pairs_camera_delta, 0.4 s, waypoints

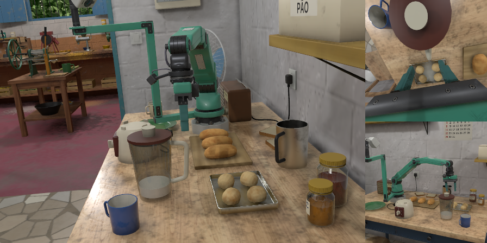R 5 8 1049, 6 98 17, -3 -17 99, 61. Camera 1271, -8 -96 -27

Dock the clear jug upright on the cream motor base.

position x=-5 y=+25 z=+8 rotation rx=+2.7 ry=+0.4 rz=-0.2 grip=-3
